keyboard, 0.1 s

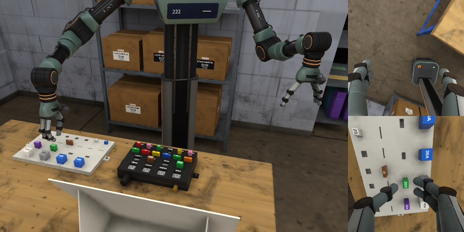R -459 601 919, -1 100 -7, -26 -7 -96, 29, tips 0 -24 146, 12 22 147, -12 22 147. L 505 474 983, 0 100 0, -98 0 -19, 126, tips 0 75 145, 12 -74 147, -12 -74 147. Base. Camera 678, 1 48 87, 100 -1 0

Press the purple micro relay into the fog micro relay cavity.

R> a21 f2 w6 e1 x1
